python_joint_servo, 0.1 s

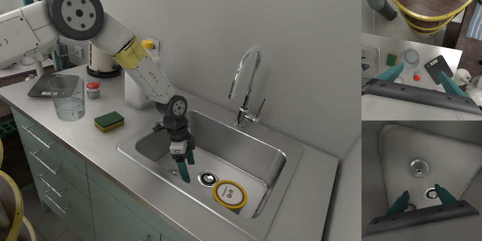R joints 5 63 -24 80 -5 23 54, 698 -427 58, 15 -30 -94, 90 44 0, 80. L joints -19 12 0 104 -9 68 22, 509 58 436, 0 0 -100, 0 100 0, 110. Camera 153 -731 681, 69 46 -56, 62 -77 12
right.servo_j([0.092, 1.092, -0.424, 1.399, -0.093, 0.408, 0.936])
right.gripper.move(0.080)
left.servo_j([-0.326, 0.201, -0.007, 1.807, -0.164, 1.188, 0.384])
left.gripper.move(0.110)

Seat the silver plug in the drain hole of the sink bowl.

right.servo_j([0.036, 1.127, -0.492, 1.362, -0.035, 0.480, 1.076])
